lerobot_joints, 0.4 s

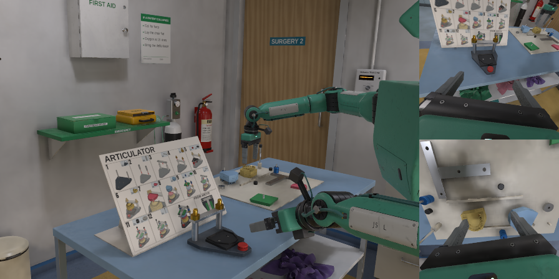R joints 84 80 -94 87 -90 79 34, 528 -614 106, 0 0 -100, 44 90 0, 94. L joints 47 78 -70 135 60 -20 8, 465 192 156, 50 -71 -50, -82 -57 -1, 110. Torso joints 696. Base. Camera 538 1056 540, 10 -97 -21, -99 -11 3
{"right_j1.pos": 83.6, "right_j2.pos": 79.5, "right_j3.pos": -94.4, "right_j4.pos": 86.6, "right_j5.pos": -90.4, "right_j6.pos": 79.0, "right_j7.pos": 33.5, "right_grip.pos": 86, "left_j1.pos": 46.8, "left_j2.pos": 77.9, "left_j3.pos": -70.5, "left_j4.pos": 135.3, "left_j5.pos": 59.6, "left_j6.pos": -20.1, "left_j7.pos": 8.3, "left_grip.pos": 100, "t1.pos": 696.3, "forward.pos": 0.0, "left.pos": 0.0, "turn_left.pos": 0.0}

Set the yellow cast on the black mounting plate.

{"right_j1.pos": 84.5, "right_j2.pos": 78.2, "right_j3.pos": -98.0, "right_j4.pos": 75.4, "right_j5.pos": -87.8, "right_j6.pos": 76.6, "right_j7.pos": 22.7, "right_grip.pos": 86, "left_j1.pos": 46.8, "left_j2.pos": 77.9, "left_j3.pos": -70.5, "left_j4.pos": 135.3, "left_j5.pos": 59.7, "left_j6.pos": -20.1, "left_j7.pos": 8.2, "left_grip.pos": 100, "t1.pos": 696.1, "forward.pos": -0.1, "left.pos": -0.1, "turn_left.pos": 0.0}
